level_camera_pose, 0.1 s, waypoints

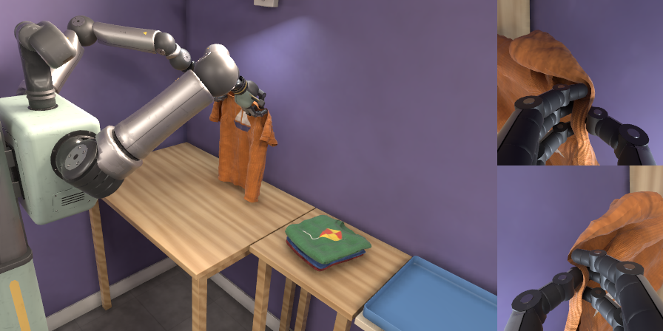R 67 399 1325, 50 63 59, -53 77 -36, 0, tips 0 -4 143, 23 1 144, 0 13 148, -23 0 144. L -85 401 1487, 62 63 47, 38 -76 53, 0, tips 0 4 143, 23 -2 144, 0 -13 148, -23 -2 144. Base. Camera 788, 3 43 90, 100 -6 0
R517600581550563559447577464000t500500500i500500500m500500500r500500500 L479600622562563547538424553000t500500500i500500500m500500500r500500500 B500500500

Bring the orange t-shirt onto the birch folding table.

R513606578548565558446574461000t500508496m500489496r500499500 L475606618563559550535421550000t500491495m500512496r500500499
